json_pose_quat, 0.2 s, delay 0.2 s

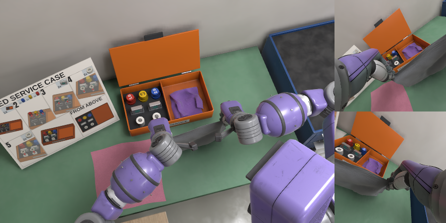R 428 -75 203, 2 -1 -100, 98 -22 2, 0, tips 14 42 126, 25 50 126, 7 52 126, -10 43 56. L 458 139 201, 2 0 -100, -99 14 -2, 0, tips 15 -40 125, 22 -49 125, 4 -47 125, -12 -47 121. Base. Camera 69 255 1300, 39 -13 -91, -38 -93 -3
{"right": {"position": [0.428, -0.075, 0.203], "rotation": [0.008, 0.781, 0.624, 0.004], "gripper": 0.000, "thumb": [0.014, 0.042, 0.126], "index": [0.025, 0.050, 0.126], "middle": [0.007, 0.052, 0.126], "ring": [-0.010, 0.043, 0.056]}, "left": {"position": [0.458, 0.139, 0.201], "rotation": [0.007, -0.655, 0.755, -0.008], "gripper": 0.000, "thumb": [0.015, -0.040, 0.125], "index": [0.022, -0.049, 0.125], "middle": [0.004, -0.047, 0.125], "ring": [-0.012, -0.047, 0.121]}, "base": [0.000, 0.000, 0.000]}

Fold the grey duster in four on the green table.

{"right": {"position": [0.410, -0.072, 0.186], "rotation": [0.001, 0.774, 0.633, 0.001], "thumb": [0.017, 0.064, 0.118], "index": [0.021, 0.041, 0.122], "middle": [0.006, 0.044, 0.122]}, "left": {"position": [0.439, 0.142, 0.185], "rotation": [0.001, -0.655, 0.755, -0.003], "thumb": [0.017, -0.058, 0.118], "index": [0.020, -0.037, 0.121], "middle": [0.005, -0.042, 0.123], "ring": [-0.012, -0.047, 0.122]}}
